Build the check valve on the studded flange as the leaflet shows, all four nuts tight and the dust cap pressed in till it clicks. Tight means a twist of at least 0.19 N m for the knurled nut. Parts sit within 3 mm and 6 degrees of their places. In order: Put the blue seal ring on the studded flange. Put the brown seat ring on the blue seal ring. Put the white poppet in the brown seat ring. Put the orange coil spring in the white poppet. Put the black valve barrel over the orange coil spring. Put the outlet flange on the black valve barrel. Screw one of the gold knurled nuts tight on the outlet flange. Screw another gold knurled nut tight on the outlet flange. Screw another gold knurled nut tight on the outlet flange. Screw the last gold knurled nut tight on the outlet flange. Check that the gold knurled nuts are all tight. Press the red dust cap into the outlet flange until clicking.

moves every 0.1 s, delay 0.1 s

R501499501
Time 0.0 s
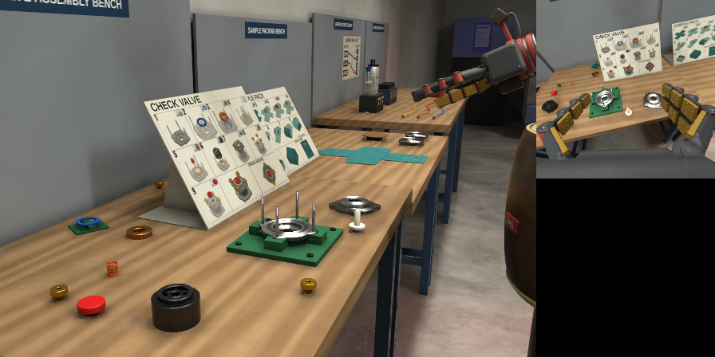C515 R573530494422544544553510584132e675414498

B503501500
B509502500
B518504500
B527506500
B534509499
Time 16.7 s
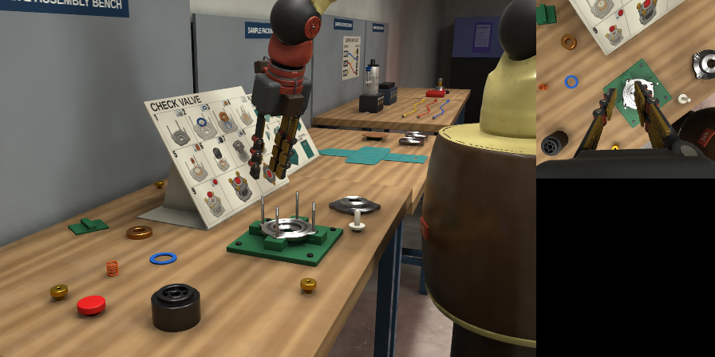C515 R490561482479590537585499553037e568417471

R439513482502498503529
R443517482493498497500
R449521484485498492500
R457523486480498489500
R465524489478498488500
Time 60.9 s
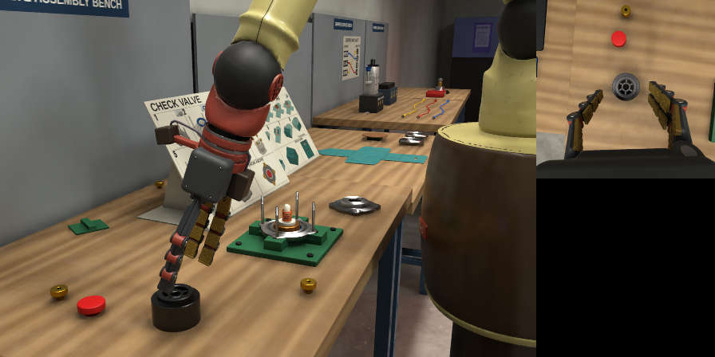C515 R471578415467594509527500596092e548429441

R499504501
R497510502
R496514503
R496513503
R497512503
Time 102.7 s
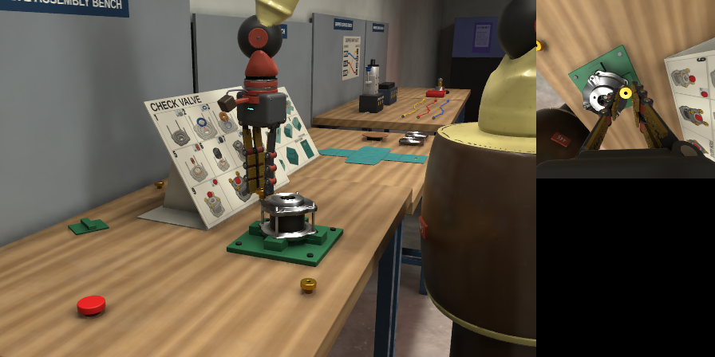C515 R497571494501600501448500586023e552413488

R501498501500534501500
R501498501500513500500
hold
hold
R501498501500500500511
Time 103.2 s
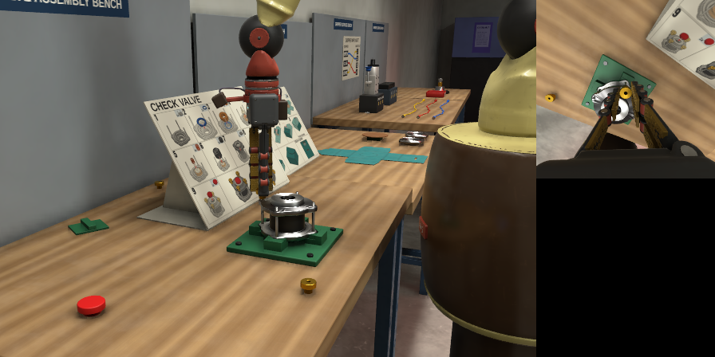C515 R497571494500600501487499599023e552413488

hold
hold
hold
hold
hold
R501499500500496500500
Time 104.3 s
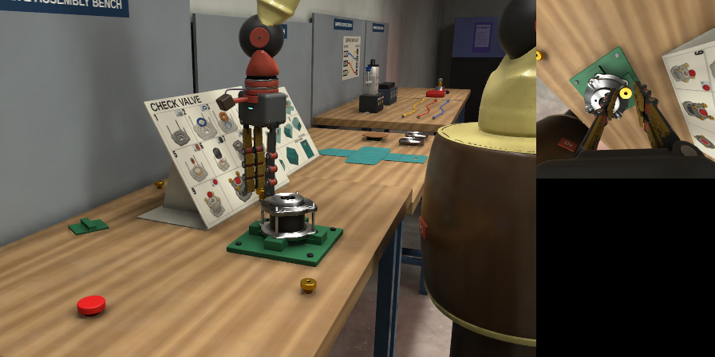C515 R497571494500600501424499565034e552413488

R501499501500442500500
R501499501500443499500
R501498501500443499500
R501498500500443500500
R502499500500443500500
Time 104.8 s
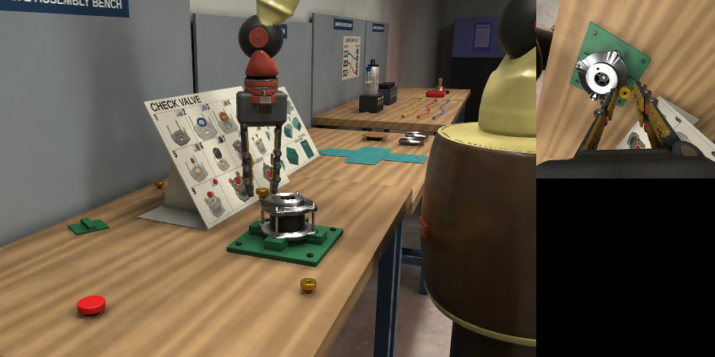C515 R496571494500600500406500467034e552413488

R502499501500443500500
R501499501500443500500
R501498501500443500500
R501498501501442499500
R501498501501442500500
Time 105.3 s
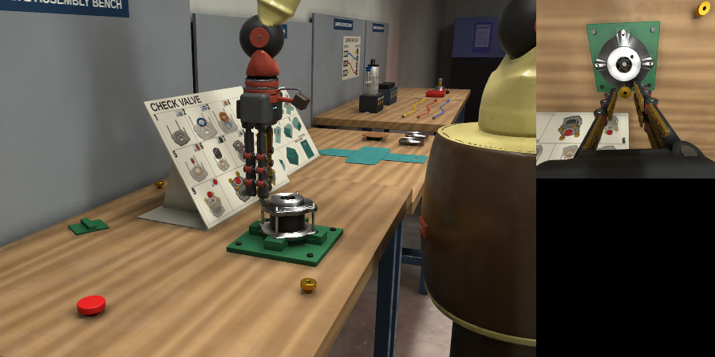C515 R496571494500600501491501400034e552413488

R501499500500443500500
R502499501500443500500
R501499501500443500500
R501499501500443500500
R501498500500443500500
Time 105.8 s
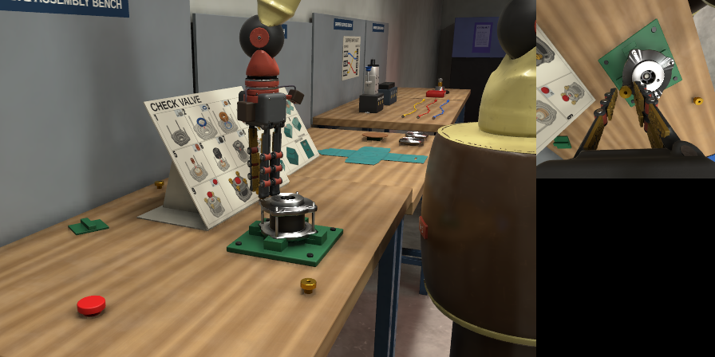C515 R496571494500600500581500442034e552413489

R501498500501443500500
R501498501501443500500
R501499501500442500500
R501499501500442500500
R501499501500443500500
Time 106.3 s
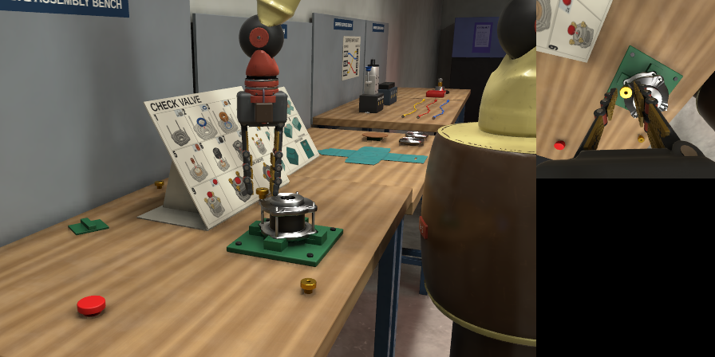C515 R496571494500600500591500541034e553413489

R501498501500443500500
R501498501500443500500
R501498500500447500466
R501498500500466500500
R501498500500487500500
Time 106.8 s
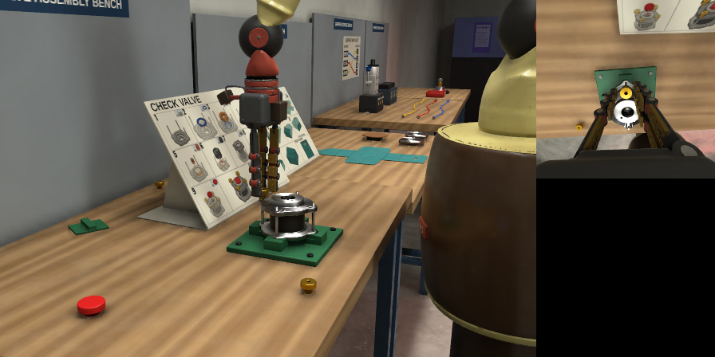C515 R496571494500600500534500594034e553413488

hold
hold
hold
hold
hold
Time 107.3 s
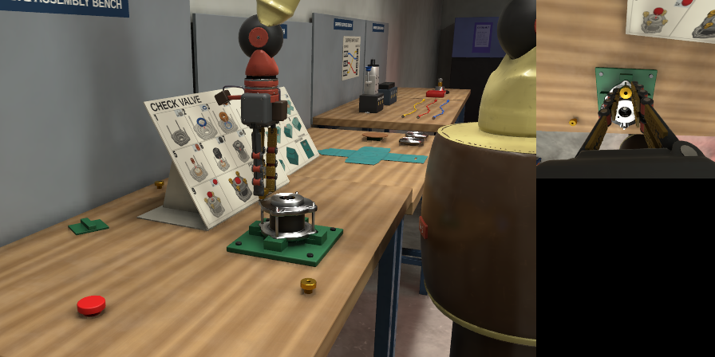C515 R496571494500600500532500595023e553413488

R501499501500503500500
R501499501500523500500
R502499501500544501500
R502499501500555501500
R501499501500557500500
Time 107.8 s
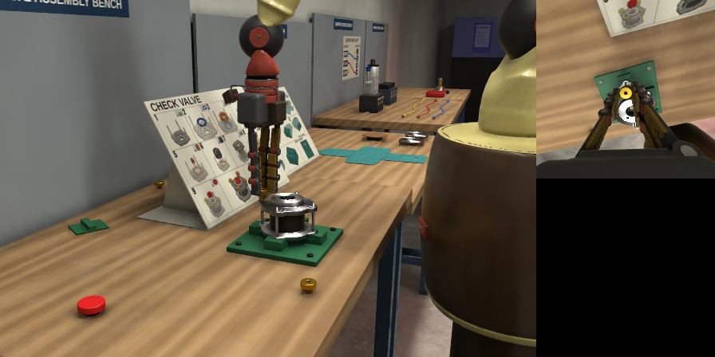C515 R496571494499600501575500566023e553413488

R501499501499557500500
R501499501499557500500
R501499501500558500500
R501499500500558500500
R501499500500557501500
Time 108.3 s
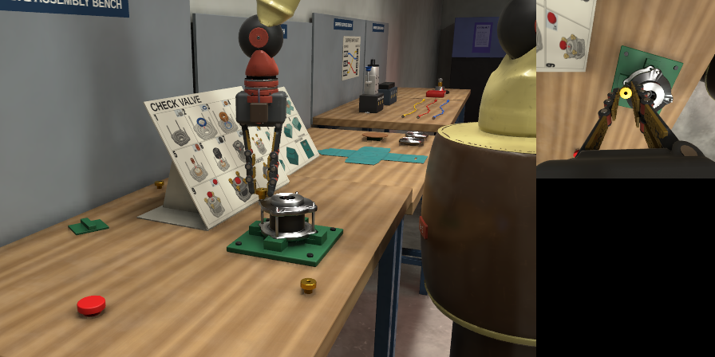C515 R496571494500600501591500459023e553413488

R501498500499557501500
R501498500499557501500
R501498500499558500500
R501498500500558500500
R501498500500557501500
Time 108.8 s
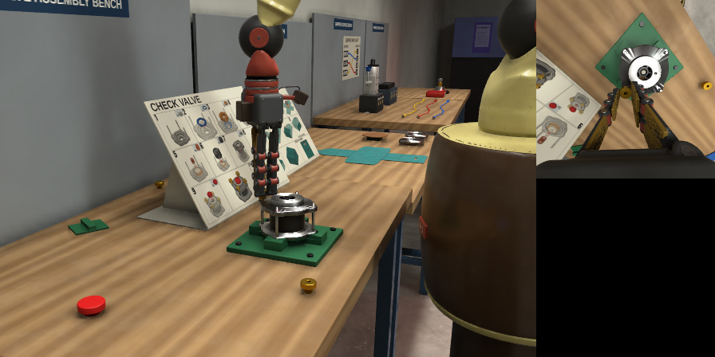C515 R497571494500600501510501401023e553413488

R501498500499557501500
R501498501499558501500
R501498501499558500500
R501498501500557500500
R501498501500557501500
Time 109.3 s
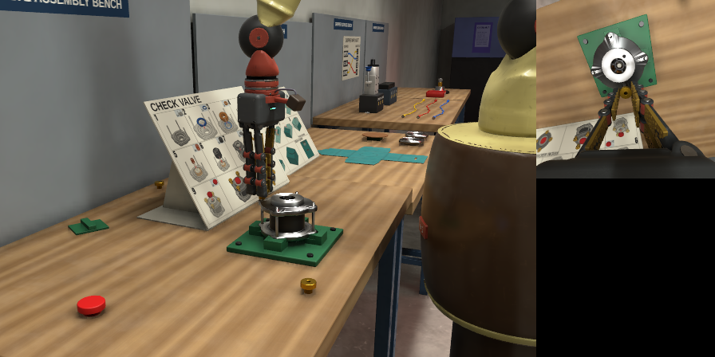C515 R497571494501600500426501433023e553413488

R501498501500557501500
R501498501500557501500
R501498501500557501500
R501498501499558501500
R501498501499558501500
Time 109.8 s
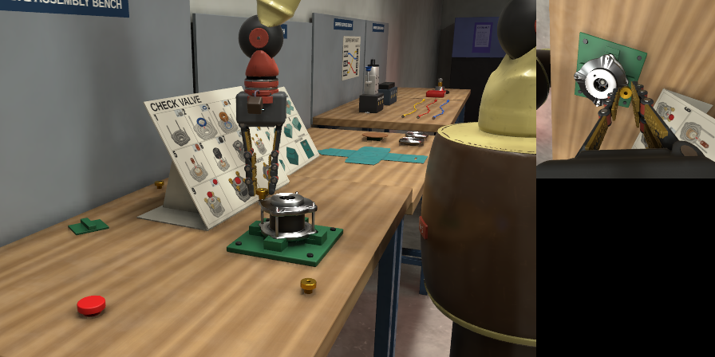C515 R497571494500600500408500540023e553414488

R501498501500557501500
R501498501500557500500
R501498501500557500500
R501498501500554500500
R501498501500535500500
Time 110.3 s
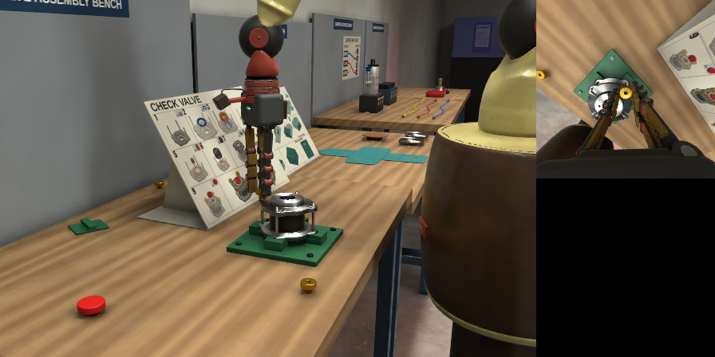C515 R496571494500600500483500598023e553414488

hold
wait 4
R502497501
hold
hold
R502497501500500500511
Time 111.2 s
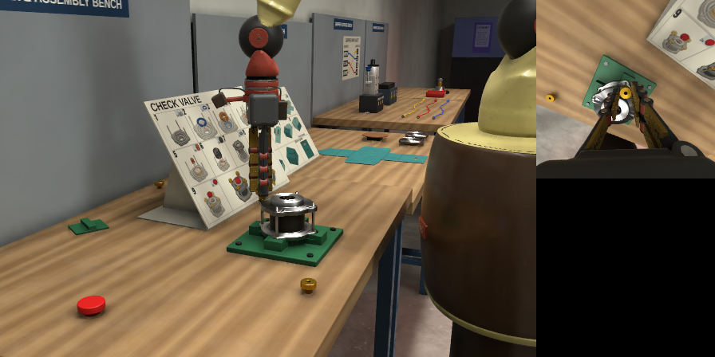C515 R496571494500600500487500599023e554414488

hold
hold
hold
hold
R501498501
hold
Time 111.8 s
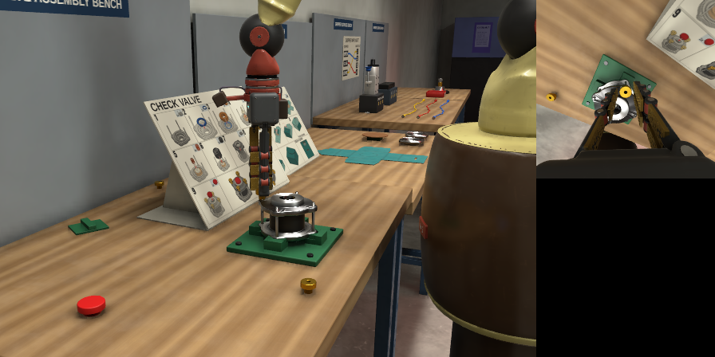C515 R497571494500600500487500599034e554413488

hold
R501499501500488500500
R501499501500466500500
R501498501500449500500
R501498500500443500500
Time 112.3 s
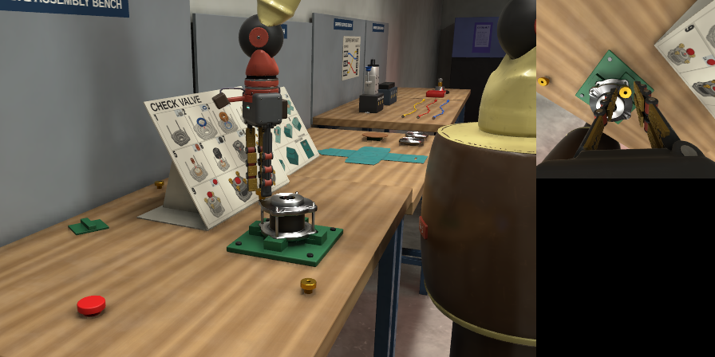C515 R497571494500600500439500579034e554414488

R501498500500443500500
R501499501500443500500
R501499501500443500500
R501499501500443500500
R501498501500442500500
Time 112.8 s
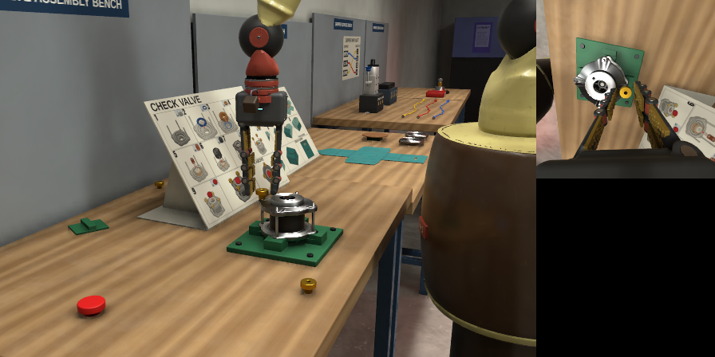C515 R497571494500600500401500488034e554414488

R501498501500442500500
R501498501500443500500
R501498501500443500500
R501498501500443500500
R501499500500443500500
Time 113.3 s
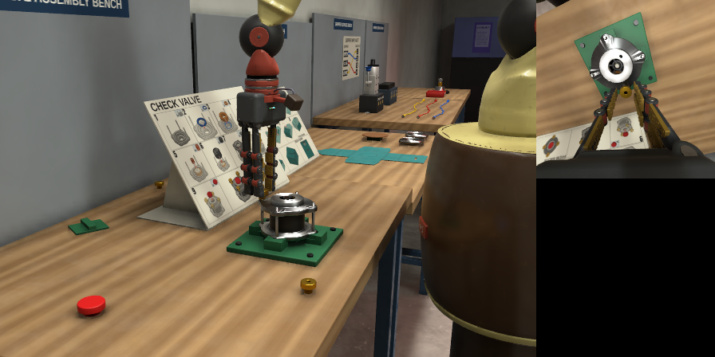C515 R497571494500600500461500408034e554413488

R501499500501443500500
R501498501501443500500
R501498501500443500500
R501498501500443500500
R501499501500443500500
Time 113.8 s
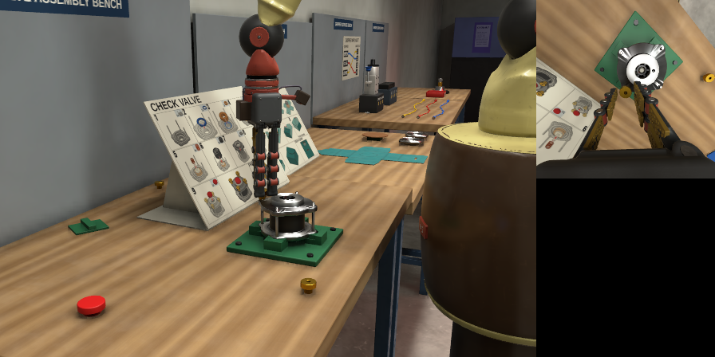C515 R496571494500600500550500414034e554414488

R501499501500442500500
R502499501500442500500
R502498500501443500500
R501498500501443500500
R501498500500443500500
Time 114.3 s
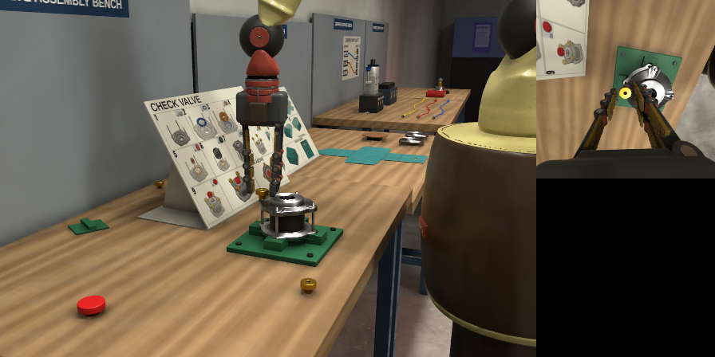C515 R497571494500600501600500500034e554414488

R501499501500443500500
R501499501500443500500
R501498501500443500500
R501498501500443500500
R501498501500455500466
